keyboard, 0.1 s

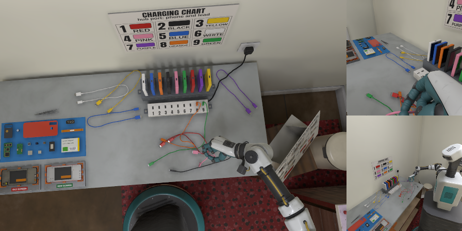R 122 1077 17, -50 78 -38, -69 -10 72, 0, tips 19 39 106, 19 51 107, 7 45 63, -10 43 56, -22 42 51. Base. Camera 2091, -1 99 17, 100 1 0

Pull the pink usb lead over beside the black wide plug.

> d8 f13 w1 i1 e1 l1
